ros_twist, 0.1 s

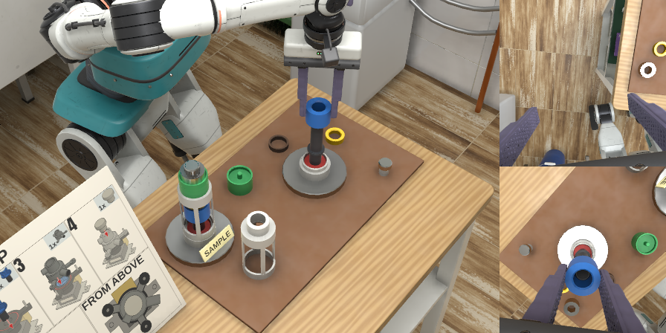R 489 -116 193, 0 0 -100, -93 -37 0, 45. L 430 220 242, 0 0 -100, 0 -100 0, 128. Base. Camera 864 -1067 1191, -32 58 -75, 89 46 -2

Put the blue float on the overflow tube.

right_twist: {linear: {x: 0.000, y: -0.007, z: -0.153}, angular: {x: 0.00, y: 0.00, z: 0.00}}
right_gripper: {position: 0.035}
left_twist: {linear: {x: 0.000, y: 0.000, z: 0.000}, angular: {x: 0.00, y: 0.00, z: 0.00}}
left_gripper: {position: 0.128}
cmd_vel: {linear: {x: 0.000, y: 0.000}, angular: {z: 0.00}}
